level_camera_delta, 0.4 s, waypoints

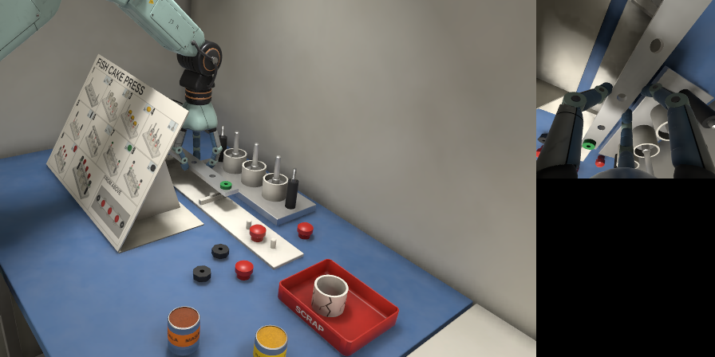R -124 532 1065, 0 100 -1, 77 1 64, 45, tips 0 -30 150, 26 17 150, -26 17 150. Base. Camera 595, 4 47 88, 100 -9 0

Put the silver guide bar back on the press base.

R548432500500500500485t500512497i497493499m503492498 B500500500
